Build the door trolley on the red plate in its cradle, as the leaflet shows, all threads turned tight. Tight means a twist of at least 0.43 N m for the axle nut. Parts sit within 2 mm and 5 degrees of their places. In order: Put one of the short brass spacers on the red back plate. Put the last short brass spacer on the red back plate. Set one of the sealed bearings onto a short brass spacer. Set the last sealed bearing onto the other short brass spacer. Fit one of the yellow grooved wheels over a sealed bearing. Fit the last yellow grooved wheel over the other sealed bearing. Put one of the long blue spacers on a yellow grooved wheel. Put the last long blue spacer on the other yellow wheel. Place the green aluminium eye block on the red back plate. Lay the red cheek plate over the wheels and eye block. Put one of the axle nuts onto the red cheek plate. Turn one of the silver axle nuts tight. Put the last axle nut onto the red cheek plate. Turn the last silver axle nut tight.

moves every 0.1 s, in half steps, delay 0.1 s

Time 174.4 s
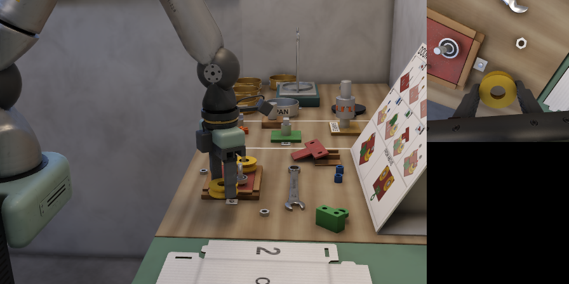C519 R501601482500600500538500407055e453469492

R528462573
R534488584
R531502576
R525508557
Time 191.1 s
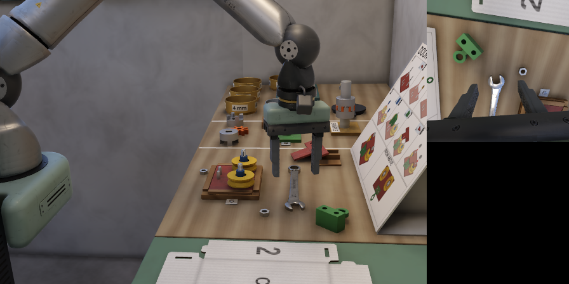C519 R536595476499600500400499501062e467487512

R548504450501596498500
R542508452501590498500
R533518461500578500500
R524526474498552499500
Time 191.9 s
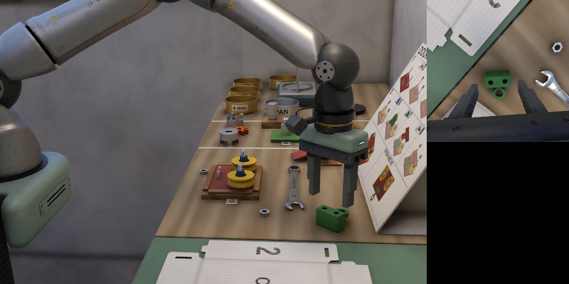C519 R548602463500600500436500577062e480505509

hold
R500500500500500500500
R500514500
R500536500
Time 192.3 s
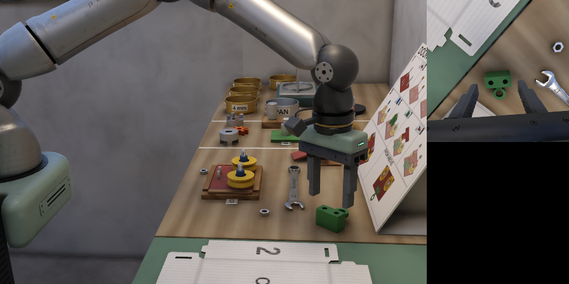C519 R548602463500600500436500577062e480505508

R499548502
R501544503
R500528500
R500512500
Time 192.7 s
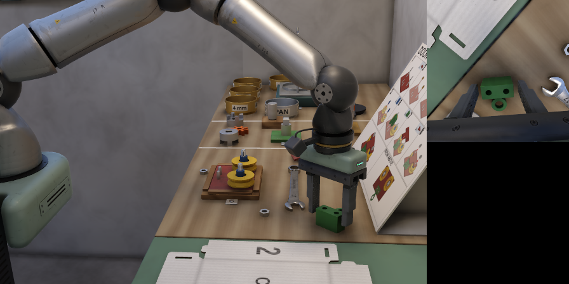C519 R548611463500600500436500577062e482509508

R500502500500500500460
R500500500500500500460
R500500500500500500460
R500500500500500500490
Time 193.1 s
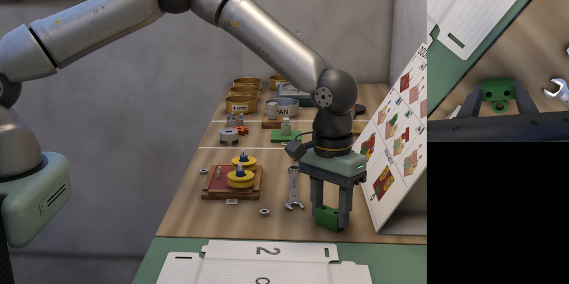C519 R548612463500600500436500577047e483510508

R500486500500500500490
R500458500500500500490
R496430503e481466511
R490408511
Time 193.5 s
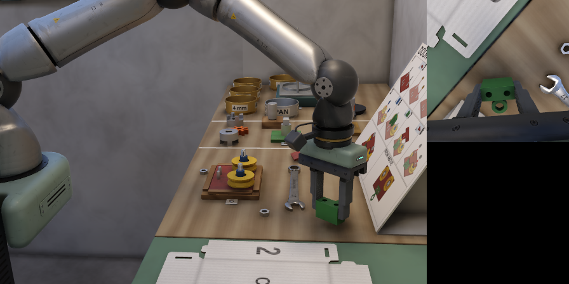C519 R548606463500600500436500577047e481508508

R478416527500478500500
R458446544500440500500
R443476561499414502500
R435494572499404502500
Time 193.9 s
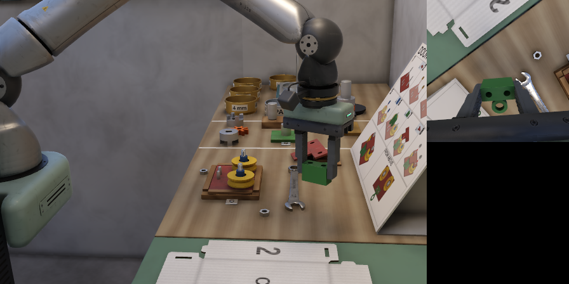C519 R541591470501600500416501554047e473495512

R429502579500402500500
R426504579500400500500
R427504578499402502500
R427506578499402502500
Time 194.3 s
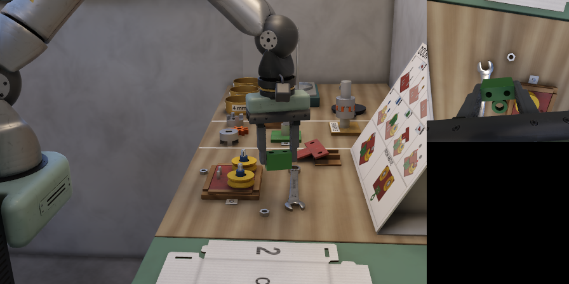C519 R526591487501600500402501482047e459481516

R426506579501402503500
R428504580501402503500
R431504575500406500500
R435504570500412500500
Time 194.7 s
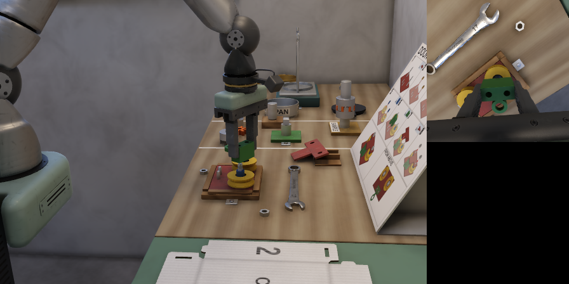C519 R510593505500600500440500420047e447472515

R446502558500428500500
R465502538499450502500
R480500521501472503500
R491500509502490501500
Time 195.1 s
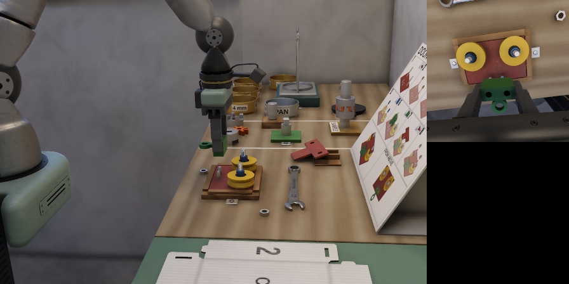C519 R500593516500600499484499401047e440467514

hold
hold
hold
R503514499
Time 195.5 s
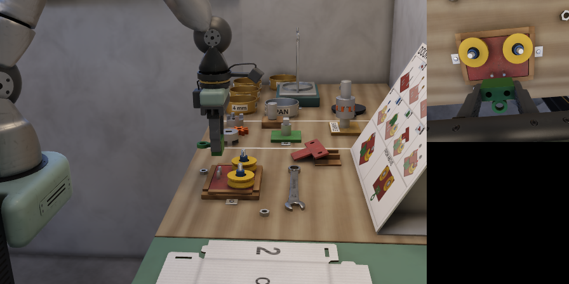C519 R499593516500600500486500401047e440466513

R503530499
R502538501
R500540500
R500538500
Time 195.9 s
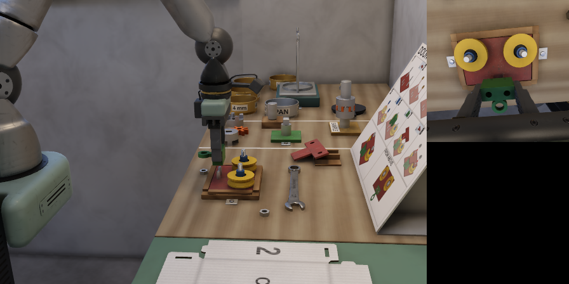C519 R499600516500600500486500401047e443469515

R500534500
R500528500
R500522500
R500512500
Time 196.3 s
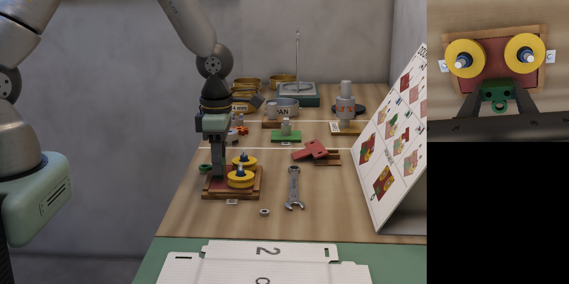C519 R499607516500600500486500401047e448473516

hold
hold
R500504500500500500511
hold
hold
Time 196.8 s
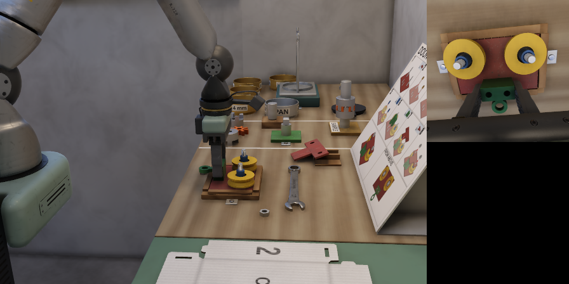C519 R499608516500600500486500401058e449474517

hold
R500492500
R500482500
R500466500
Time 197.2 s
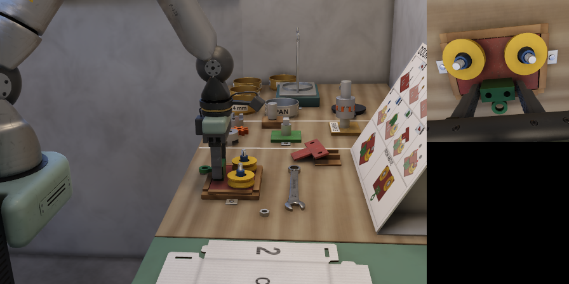C519 R499608516500600500486500401058e449474517

R500450500
R512444511499498497500
R538450526496496494500
R563470543496494489504
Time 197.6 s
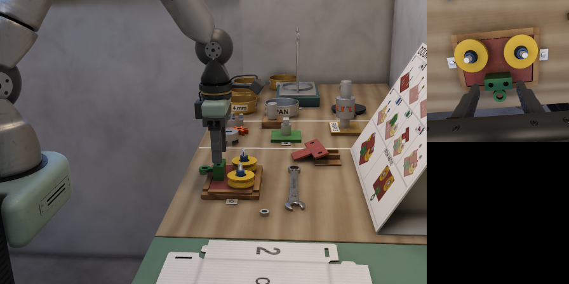C519 R500598517501600500486500401058e443469515

R578490555496492487500
R585502558496490485500
R586504561497490483500
R587504559497490483500
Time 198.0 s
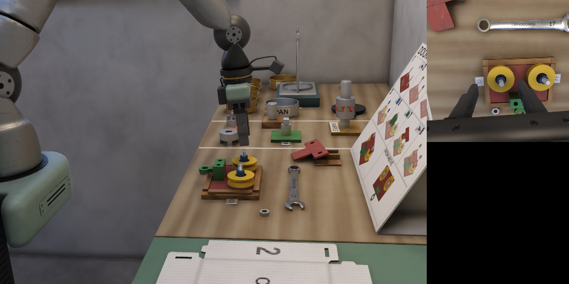C519 R517594528510599497492498400062e445474522

R588504560497490483500
R587506562497490483500
R586508561497490483500
R574522553498492486500
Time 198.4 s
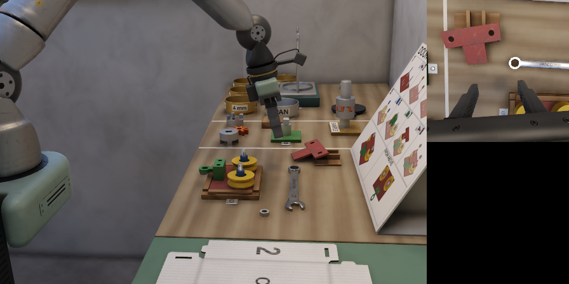C519 R536595541523597496499496400062e451484530

R557546538499494488500
R534554522
R515544510500498496500
R504526502
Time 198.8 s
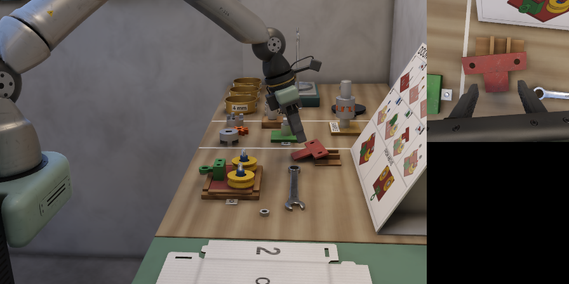C519 R548603550530595496504495400062e458496536

hold
hold
hold
hold
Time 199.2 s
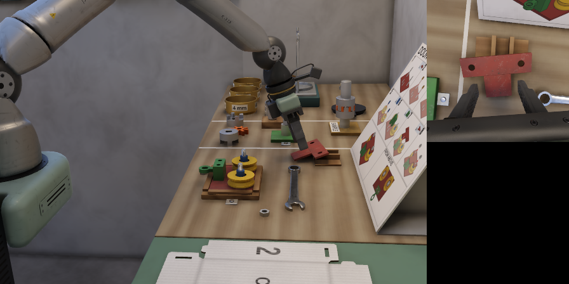C519 R549606550531595496504495400062e459498537

R504514500500502500500
R507528499
R508530497
R507520499
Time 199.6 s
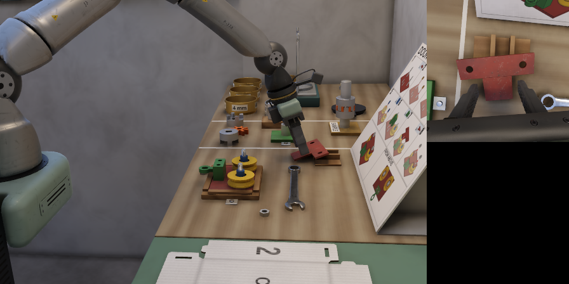C519 R550610550531595496503494400062e460500537

R504510500
hold
hold
R500500500500500500460
R500500500500500500460
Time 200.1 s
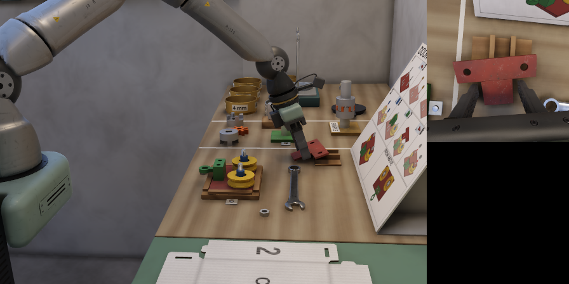C519 R551612550531595496503495400062e461502537

R500500500500500500460
R500500500500500500490
R500486500500500500490
R500464500500500500490
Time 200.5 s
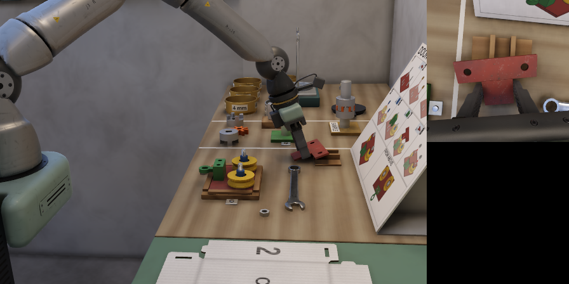C519 R551612550531595496503495400047e461502537

R496436498
R488416492
R471422478500502504500
R445450459501508512500e466444478
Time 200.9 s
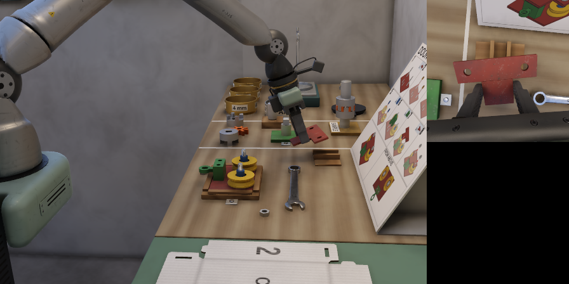C519 R550600549531595496503495400047e457495535

R427478445501510516500e468450475
R420494442503508517500e472452470
R419502439503508517500
R419504439503510517500
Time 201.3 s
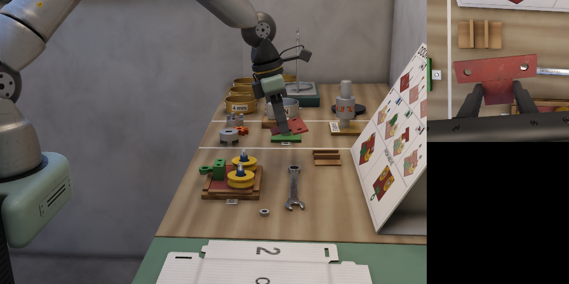C519 R535593539521598496498496400047e450483529

R419506439504510515500
R419506439504510515500
R421504443504508515500
R429502449504508515500
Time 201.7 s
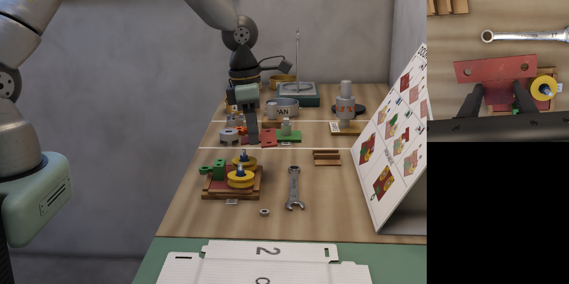C519 R517594525509600498491498400047e446474522

R445502459503506513500
R463502470501504507500
R479500485501502503500
hold
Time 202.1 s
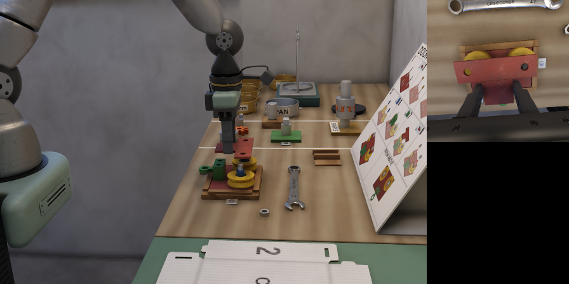C519 R505595516501600500487500401047e443469515

hold
hold
hold
R500508500499500502500
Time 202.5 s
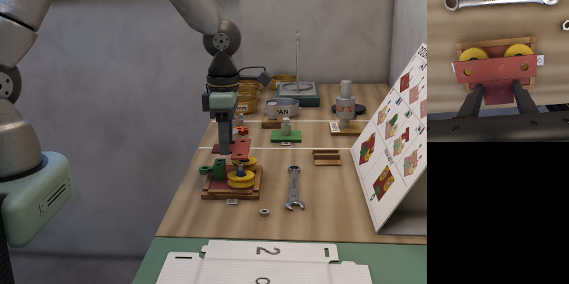C519 R504595516500600500486500401047e443469515

R500518500
R501524498
R500524500
R500522500
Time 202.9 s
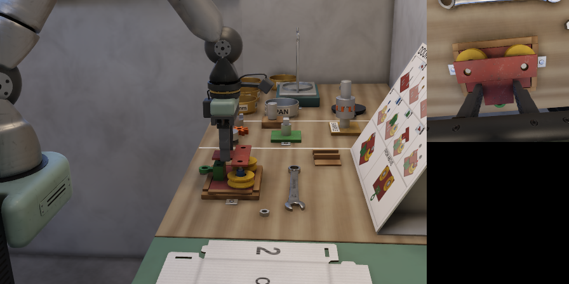C519 R504599516499600500486500401047e445471516

R500520500500500500500
hold
hold
R500504500500500500510
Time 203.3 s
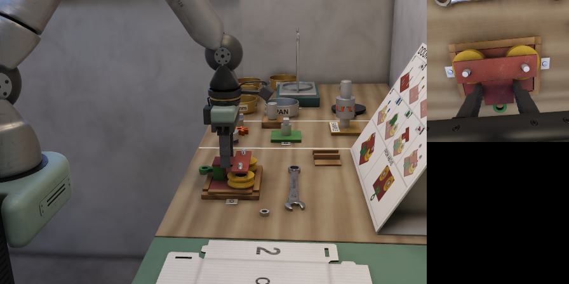C519 R504602516499600500486500401047e448473517

hold
hold
hold
R500496500
R500482500
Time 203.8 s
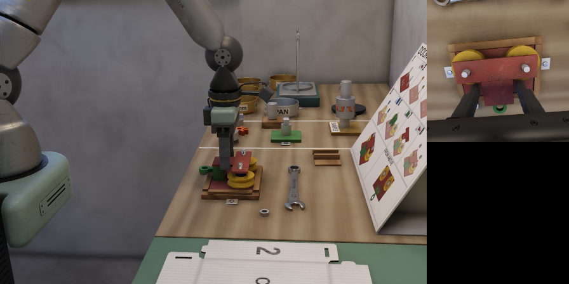C519 R504603516499600500486500401057e448473517

R502466496500496500500
R510458476500476500500
R522460451500452500473
R531478429500428500500
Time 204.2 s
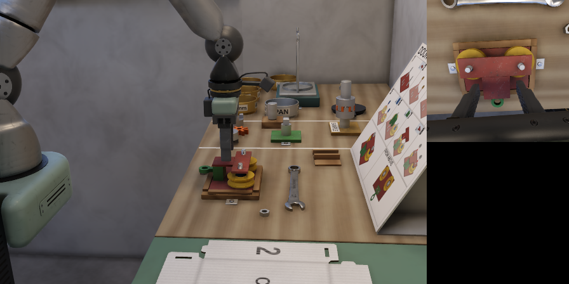C519 R505597514499600500494500400057e445470514

R537498413500414500500
R540506406500408500500
R540506408500406500500
R537512413500406500500
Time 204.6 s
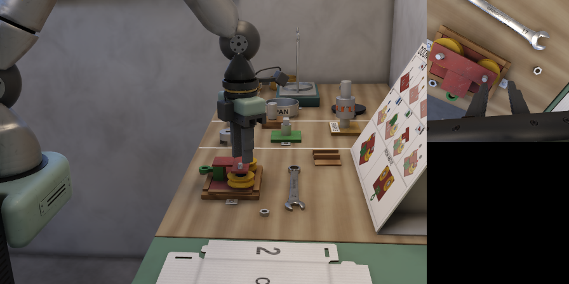C519 R512594496500600500552500415030e451469500

R532522422500410500500
R524542443500438500500
R515556465501470498500
R507550486
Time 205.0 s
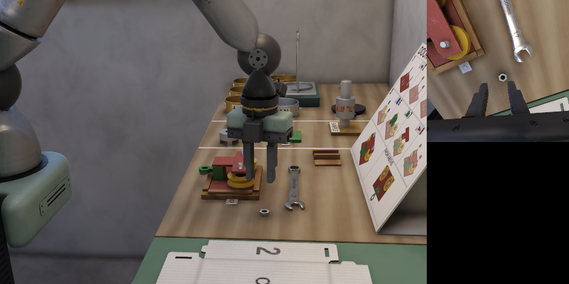C519 R519600479499600500592500461030e460473486

R501534494500498500500
R500516500
hold
hold
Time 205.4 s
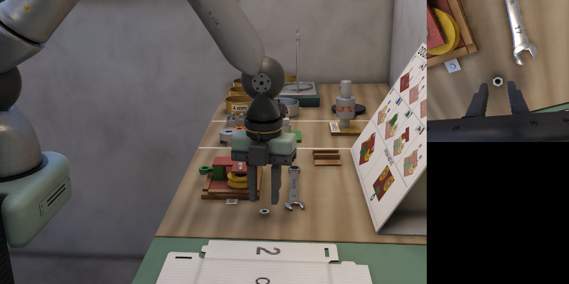C519 R520608477500600500594500465030e465478484

R498516499
R500532500
R499534502
R499524502
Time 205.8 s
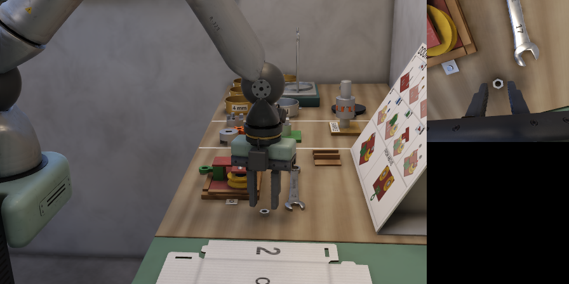C519 R520611477500600500594500465030e467480484

R500512500
R501502498500500500469
R500500500
hold
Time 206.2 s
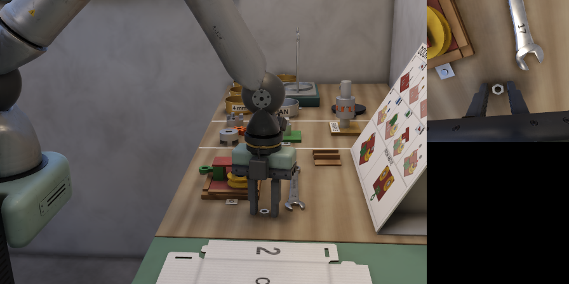C519 R520614477500600500594500465016e469481484

hold
R500496500
R500474500
R500448500
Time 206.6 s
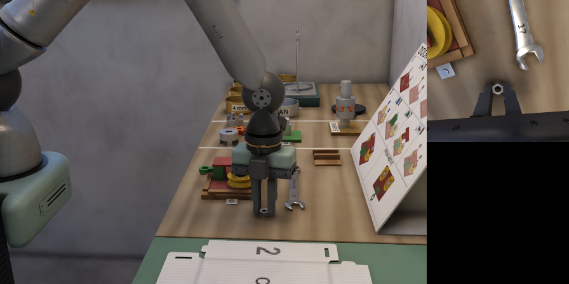C519 R520614477499600500594501465016e469481484

R497422505
R495412513500494500500
R490432524500466500500
R488460532500436500500
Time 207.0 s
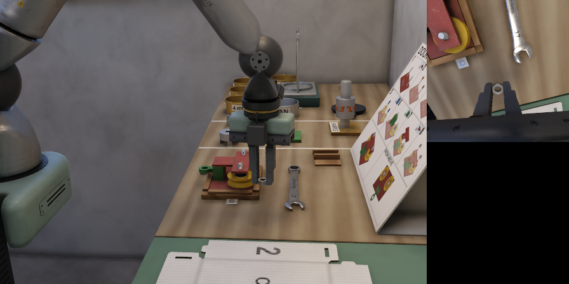C519 R519597479500600500595500470016e460473485

R488480537500416500500
R484490541500408500500
R482496545500406500500
R482500549500404500500
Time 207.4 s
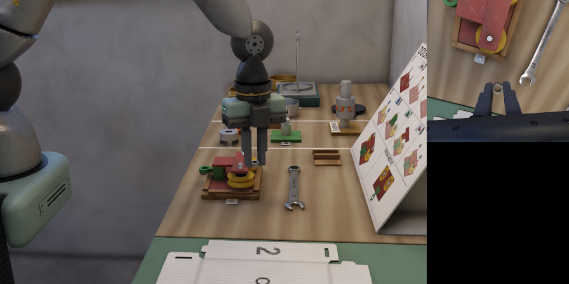C519 R516593488500600500594500533016e454468483

R482502549500404500500
R482502549500406500500
R484502546500414500500
R486502540500424500500
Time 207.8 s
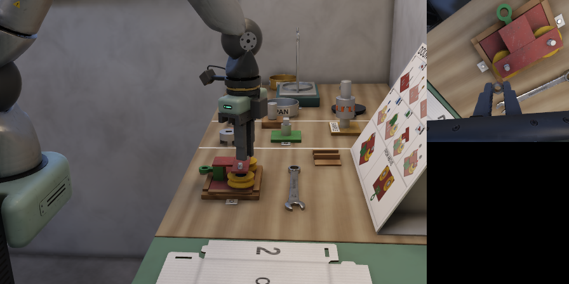C519 R512593498500600500548500587016e453468482

R490502529502444501500
R493500519502464501500
R496500509500482500500
hold
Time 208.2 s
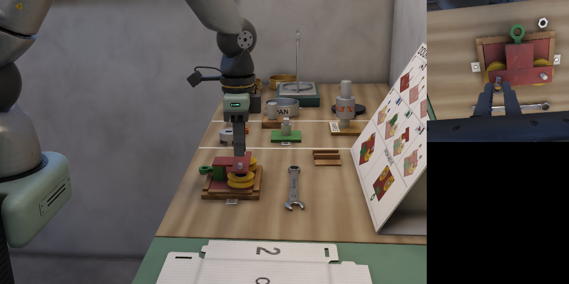C519 R510593504500600500513500599016e453468481

hold
hold
R500508500500488500500
R502514501500476500500
R503518499500472500500
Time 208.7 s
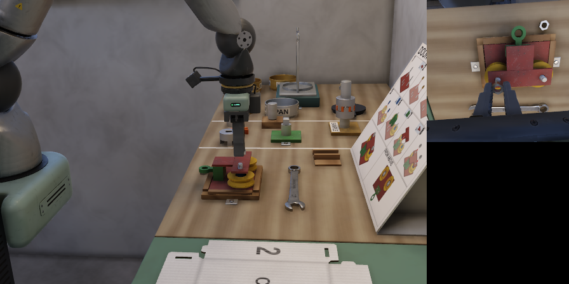C519 R510594504500600500508500600016e454468481

R503518499500474500500
R500518500500484500500
R500518500500494500500
hold
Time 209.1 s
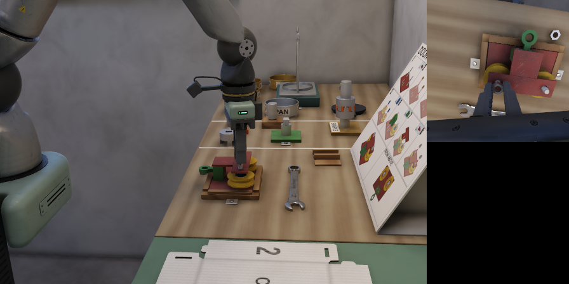C519 R510598504500600500490500600016e457470479

R500504500
hold
hold
R500504500500550500500
R500504500500600500500
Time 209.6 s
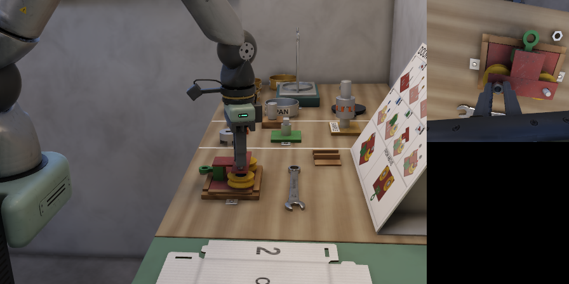C519 R510599504500600500495500600016e458471479

R500504500500618500500
R500504500500618500500e492498547
R500504500500620500500
R500504500500620500500
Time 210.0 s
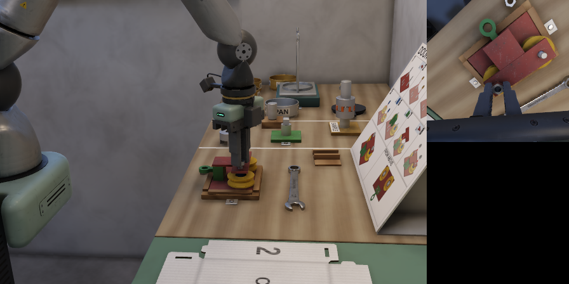C519 R510599504500600500573500568016e456470488

R500504500500620500500
R500504500500620500500
R500504500500620500500
R500504500500620500500
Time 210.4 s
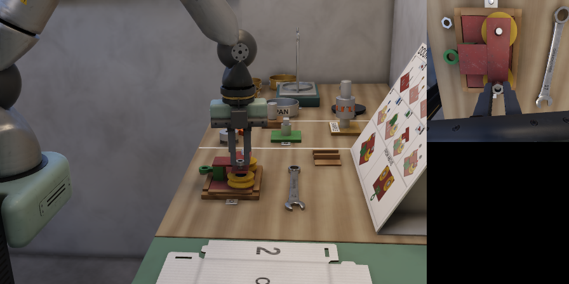C519 R510599504500600500599500485016e454470496

R499504502500620500500
R499502502500620500500
R500502500500620500500
R500502500500620500500
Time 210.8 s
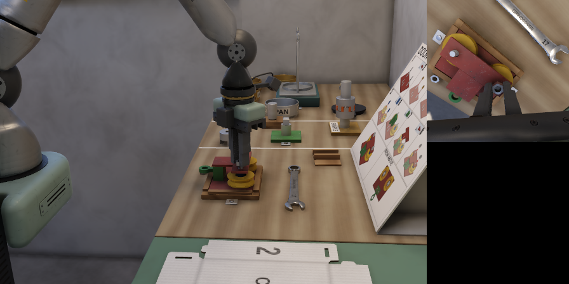C519 R510599504500600500550500414016e452471505

R500502500500620500500
R500502500500618500500
R500502500500618500500
R500502500500620500500
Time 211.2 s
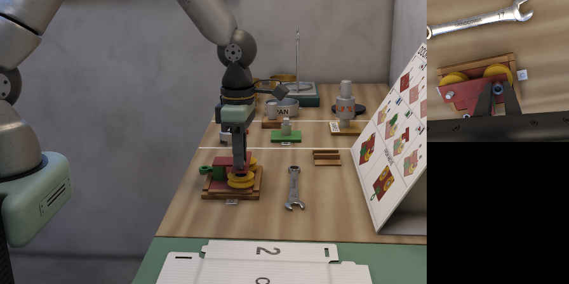C519 R510599504500600500464500407016e450473514

R500502500500620500500
R500502500500620500500e490526555
R500502500500620500500
R500502500500618500500
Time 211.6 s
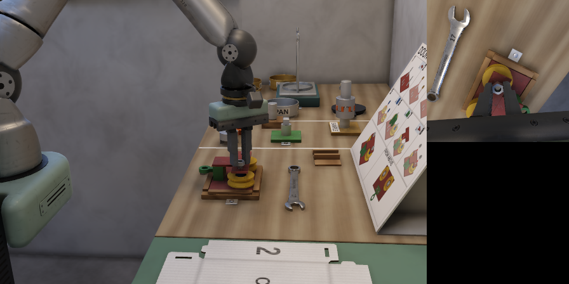C519 R510599504500600500404500471016e448477524

R500502500500618500500
R500502500499618502500
R500502500499618502500
R500502500500618500500
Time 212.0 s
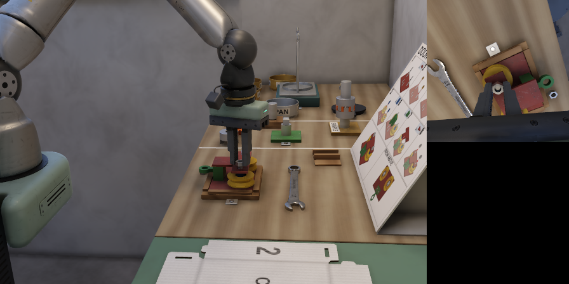C519 R510599504500600500418500557016e447484534

R500502500498618499500
R500502500500610500500
R500502500500568500500
R500502500500524500500
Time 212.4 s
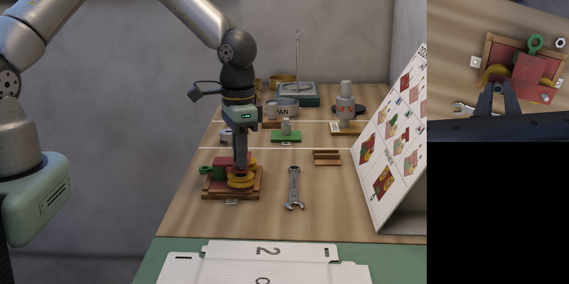C519 R510599504500600500485500599016e445491542

hold
hold
R500502500500498500510
hold
